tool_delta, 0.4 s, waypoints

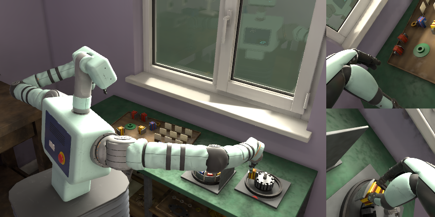R 405 939 1143, 4 100 -1, 49 -2 87, 8, tips 14 26 104, 13 55 105, 5 38 52. L -345 813 1601, -1 100 0, -79 -1 -62, 81, tips 13 10 103, 18 -89 104, 3 -90 105. Base. Camera 1782, 1 49 87, 100 -1 0

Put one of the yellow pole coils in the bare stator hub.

R500499510500500500492t502524490i504476490m500500500 L500500499 B500500500
